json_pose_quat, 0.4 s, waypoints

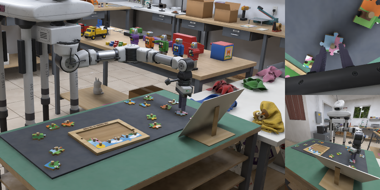R 772 303 48, 1 -1 -100, -80 60 -1, 30. Base. Camera 1732 -1289 750, -57 75 -33, 78 62 5
{"arm": {"position": [0.772, 0.303, 0.048], "rotation": [0.000, -0.445, 0.896, -0.007], "gripper": 0.030}, "base": [0.000, 0.000, 0.000]}

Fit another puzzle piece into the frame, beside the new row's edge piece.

{"arm": {"position": [0.772, 0.302, 0.029], "rotation": [0.000, -0.445, 0.895, -0.007], "gripper": 0.000}}
